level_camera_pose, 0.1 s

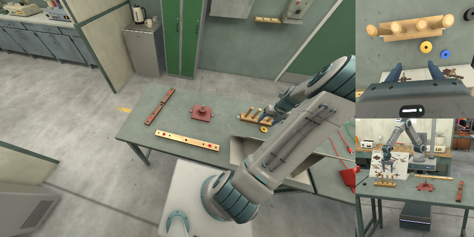R 546 609 402, 0 100 0, 96 0 -29, 70. Base. Camera 728, 0 82 58, 100 0 0
R636652351500600500596500471070 B500500500

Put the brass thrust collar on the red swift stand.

R645661352500600501595501470070
